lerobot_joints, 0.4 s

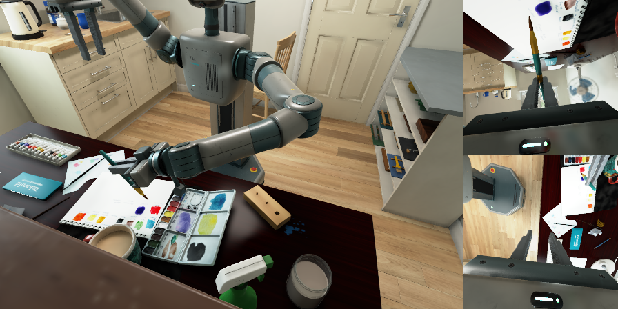R joints 149 20 -123 84 -36 92 134, 541 -117 377, 0 0 -100, 100 8 0, 45. L joints 94 44 -97 82 -25 46 108, 725 104 148, 14 -91 -40, 99 16 0, 13. Torso joints 489. Base. Camera 994 623 610, -67 -37 -64, -49 87 1
{"right_j1.pos": 148.9, "right_j2.pos": 19.7, "right_j3.pos": -123.1, "right_j4.pos": 84.3, "right_j5.pos": -36.5, "right_j6.pos": 92.0, "right_j7.pos": 134.4, "right_grip.pos": 35, "left_j1.pos": 94.3, "left_j2.pos": 44.3, "left_j3.pos": -97.3, "left_j4.pos": 82.1, "left_j5.pos": -25.4, "left_j6.pos": 46.4, "left_j7.pos": 108.2, "left_grip.pos": 10, "t1.pos": 488.6, "forward.pos": 0.0, "left.pos": 0.0, "turn_left.pos": 0.0}

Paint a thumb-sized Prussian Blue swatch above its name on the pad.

{"right_j1.pos": 148.9, "right_j2.pos": 19.7, "right_j3.pos": -123.1, "right_j4.pos": 84.3, "right_j5.pos": -36.5, "right_j6.pos": 92.0, "right_j7.pos": 134.4, "right_grip.pos": 35, "left_j1.pos": 94.0, "left_j2.pos": 38.1, "left_j3.pos": -97.2, "left_j4.pos": 74.4, "left_j5.pos": -25.5, "left_j6.pos": 45.1, "left_j7.pos": 109.3, "left_grip.pos": 0, "t1.pos": 488.5, "forward.pos": 0.1, "left.pos": 0.0, "turn_left.pos": 0.0}
